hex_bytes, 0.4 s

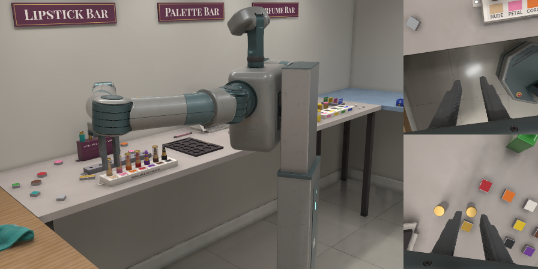R 354 520 2473, 0 100 0, 84 0 -55, 36. L -339 485 1422, 0 100 0, 74 0 67, 36. Base. Camera 622, -1 26 97, 100 3 0

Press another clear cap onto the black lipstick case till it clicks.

80080B9AD800800800B8A800800800800800800B8D800800800
